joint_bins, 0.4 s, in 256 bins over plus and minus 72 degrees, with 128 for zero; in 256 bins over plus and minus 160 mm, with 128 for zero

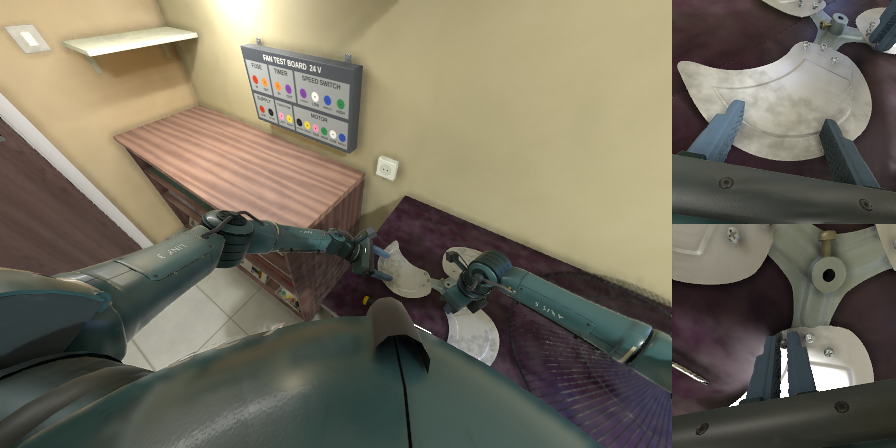R joints 40 47 -71 93 -124 73 7, 404 -248 769, -1 1 -100, 63 -78 -1, 8. L joints 58 9 -111 47 -9 28 -111, 503 -67 767, 12 -82 -56, -99 -14 0, 72. Torso joints 468. Base. Head 11 49. Camera 103 16 1394, 65 13 -75, 20 -98 0

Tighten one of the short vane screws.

118 125 143 128 122 134 213 13 128 128 128 128 128 128 128 168 128 128 128 128 128 128
